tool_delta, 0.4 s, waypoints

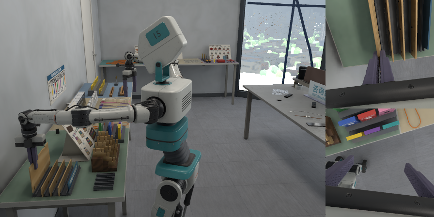R -232 541 2042, 0 100 0, 34 0 94, 128. L -638 723 1310, 0 100 -1, 100 0 8, 4. Base. Camera 864, 0 31 95, 100 0 0

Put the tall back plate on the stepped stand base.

R500500500 L506507354500501500496 B500500500
